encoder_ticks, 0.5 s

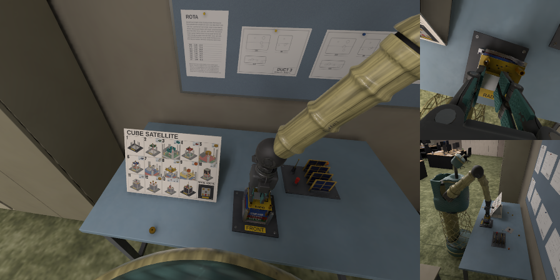R joints 137 6 30 131 113 26 74, 511 -40 145, 0 0 -100, 16 -99 0, 27. Torso joints 715. Base. Camera 130 25 749, 70 22 -68, 30 -95 0
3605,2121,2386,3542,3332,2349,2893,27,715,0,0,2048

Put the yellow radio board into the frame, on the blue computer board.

3588,2099,2369,3536,3307,2323,2917,0,715,0,0,2048
